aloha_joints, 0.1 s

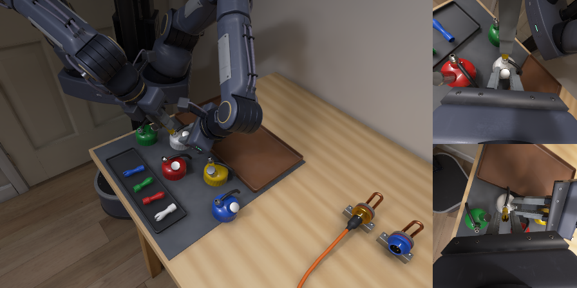R joints -24 60 24 65 -8 63 68, 457 199 83, -22 44 -87, 45 84 31, 22. L joints 14 45 -2 70 7 96 -113, 460 254 50, -47 -51 -72, -88 31 36, 21. Torso joints 461. Camera 986 299 545, -71 5 -70, -1 100 8
[0.250, 0.783, -0.029, 1.227, 0.115, 1.672, -1.979, 0.19, -0.422, 1.051, 0.412, 1.132, -0.141, 1.106, 1.186, 0.20, 0.461]

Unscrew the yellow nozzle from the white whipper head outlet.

[0.250, 0.783, -0.029, 1.227, 0.114, 1.672, -1.980, 0.00, -0.463, 1.036, 0.327, 1.133, -0.057, 1.100, 1.630, 0.20, 0.461]
